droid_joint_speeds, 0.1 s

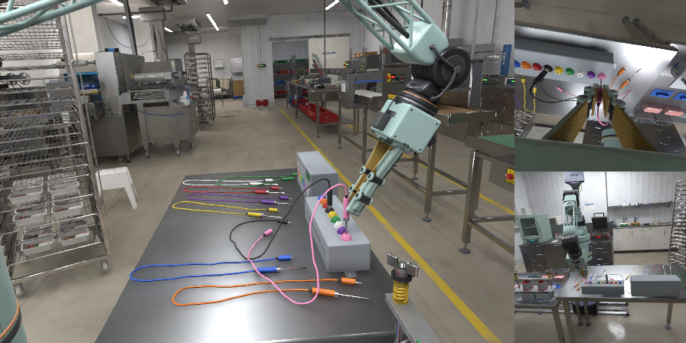R joints 77 67 63 7 80 9, 255 -809 161, 1 51 -86, -100 -1 -1, 12. Torso joints 341. Base. Camera -520 -578 473, 96 -1 -27, -3 -100 -6

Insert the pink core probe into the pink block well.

[0.00, 0.13, -0.06, 0.00, -0.07, -0.01, 1.00, 0.000, 0.000, 0.000, 0.00]
